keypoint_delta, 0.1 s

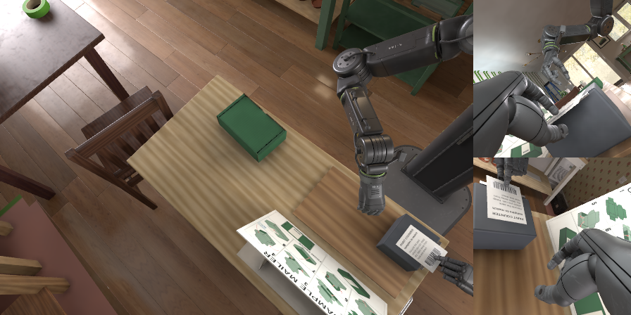R 275 927 224, 0 100 0, 7 0 -100, 15, tips 13 20 105, 13 58 106, 6 37 62, -8 34 56, -18 33 50. L 454 989 76, -62 62 49, 49 79 -38, 8, tips 13 -24 105, 13 -53 106, 5 -36 62, -9 -34 55, -18 -33 50. Base. Camera 1071, -10 92 38, 99 11 0

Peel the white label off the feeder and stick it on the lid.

R500500500500500496500500505t500500500i500500500m500500500r500500500l500500500 L496500504496495502503506497t500495500i501506500m500500500r500500500l500500500 B500500500
